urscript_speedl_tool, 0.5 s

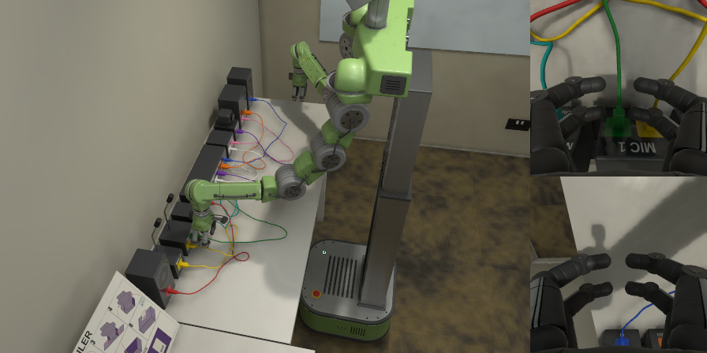R 115 1323 1909, 0 100 0, -23 0 -97, 14, tips 19 -15 131, 18 15 131, -18 15 131, -18 -15 131. L -276 1362 1085, -5 100 1, -22 0 -98, 28, tips 18 23 132, 18 -21 131, -18 -22 131, -18 20 130. Base. Camera 2249, -3 70 72, 100 4 0

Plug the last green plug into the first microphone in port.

speedl(in_tool([0.000, 0.000, 0.000, 0.00, 0.00, 0.00]), a=5) # right
rq_move(225) # right
set_thumb([0.000, 0.000, 0.000]) # right
set_index([0.000, 0.000, 0.000]) # right
set_middle([0.000, 0.000, 0.000]) # right
set_ring([0.000, 0.000, 0.000]) # right
speedl(in_tool([0.000, 0.001, -0.001, 0.00, 0.00, 0.00]), a=5) # left
rq_move(193) # left
set_thumb([0.000, -0.003, -0.002]) # left
set_index([0.000, 0.002, 0.000]) # left
set_middle([0.000, 0.008, -0.001]) # left
set_ring([0.000, 0.006, 0.002]) # left
set_base([0.000, 0.000, 0.000])
